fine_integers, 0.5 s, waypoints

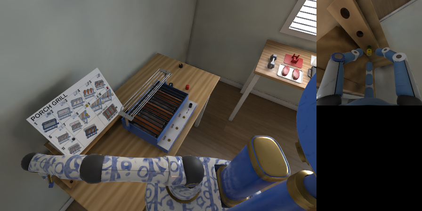R 715 -85 69, 11 -21 -97, 99 0 11, 36, tips 0 -26 147, 23 13 147, -23 13 147. Base. Camera 193 227 1020, -1 -63 -77, -100 -2 3
71530,-8536,6939,20739,20411,-1085,3606,0,-2579,14697,2298,1272,14671,-2266,1280,14658,0,0,0

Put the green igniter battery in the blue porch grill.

71592,-8564,5159,20728,20406,-1069,3212,0,-2179,14697,1998,1172,14671,-2066,1180,14657,-11,-5,1
